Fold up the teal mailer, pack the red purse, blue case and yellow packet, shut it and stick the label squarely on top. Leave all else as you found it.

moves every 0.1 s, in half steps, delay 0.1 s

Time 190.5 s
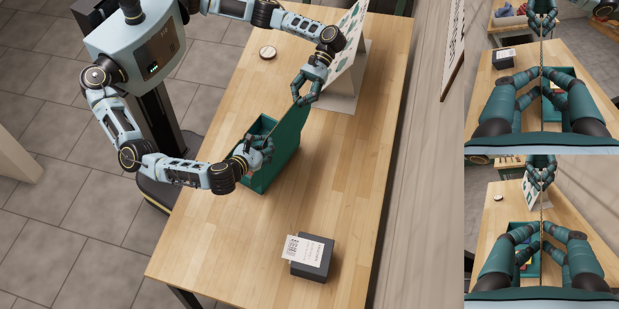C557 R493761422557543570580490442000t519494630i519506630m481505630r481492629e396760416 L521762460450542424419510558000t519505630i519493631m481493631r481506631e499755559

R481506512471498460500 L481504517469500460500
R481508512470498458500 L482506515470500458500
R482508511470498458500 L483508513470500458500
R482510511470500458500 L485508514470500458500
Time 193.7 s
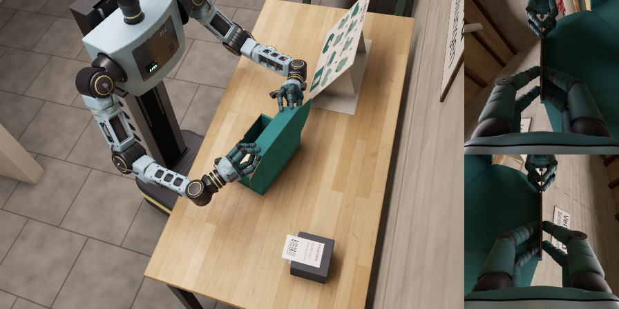C557 R486778427583478552459414530000t519494630i519506630m481506630r481493629e377798441 L514778466476478405541586470000t519506630i519493631m481493631r481506630e471795570

hold
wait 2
R498498499510500514500t500510495i500484491m500485492r500513493 L497496501510500514500t500491496i500516492m500516492r500485492
R496492499518500527500t500501500i500501500m500500499r500499500 L497488503520500528500t499500500i500501500m500501500r500499500
R494486500527500539500t500498500i500502500m500502500r500498500 L495484502529500538500t500502500i500498500m500498500r500502500e523480544
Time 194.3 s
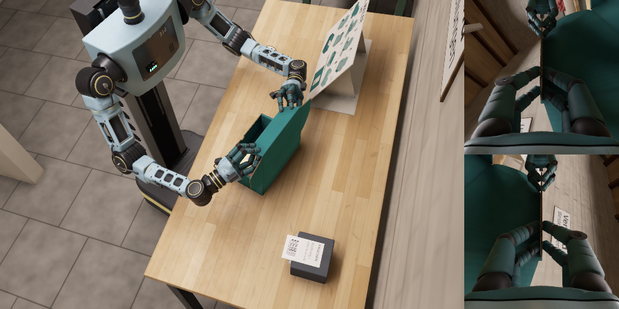C557 R486777427584481551463411527000t519493630i519507631m481507631r481493629e376798440 L514778466478480405537589473000t518506630i519492631m481492631r481506631e471795572

R492482499530500542500t500499500m500500499r500499500 L494480504532500543500t500500499i500499500m500500499r500501500e530472548
R483480494532500543500t500497500i500501500m500501500r500497500e462478457 L495478515532500543500t500502499i500498499m500499499r500502499e532466554
R470478488530500542500t500499500i500499499m500499499r500499500 L498478529530500542500t500500499i500500499m500501499r500500499e532462560
R450478474527500539500t500487500i500513499m500513500r500486501 L504478554527500539500t500514500i500487499m500488499r500513500
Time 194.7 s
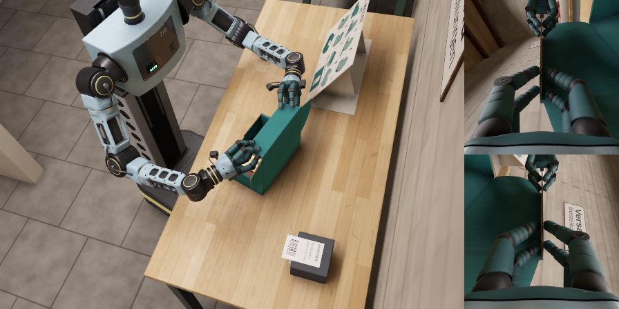C557 R484775426587493549486402511004t519490631i519511631m481510631r481490630e370795434 L513775468481493402514598490003t518508630i519489631m481489631r481508630e476791580

R434480464522498533500t500494500i500509499m500508500r500493501 L511480573523500531500t500508501i500492500m500491500r500508501
R432486457510494520500t500485500i500519499m500517500r500485501 L516486577516506516500t500516502i500483500m500483500r500517501
R443490457495488509500t500495500i500511499m500506500r500495500 L521490567510510497500t500506501i500492500m500494500r500508500
R466494463478482497500t500492500i500508500m500507500r500492500 L523496544505518479500t500508500i500493500m500493500r500509500
